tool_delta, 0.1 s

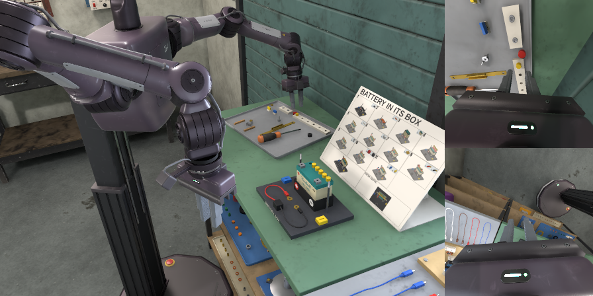R -67 520 578, 0 100 0, -75 -1 66, 21. L 272 749 1534, 7 98 -20, 94 0 33, 27. Base. Camera 814, -4 52 85, 100 8 0

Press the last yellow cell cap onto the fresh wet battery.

R500500500500500500500 L503499515500500500500 B500500500
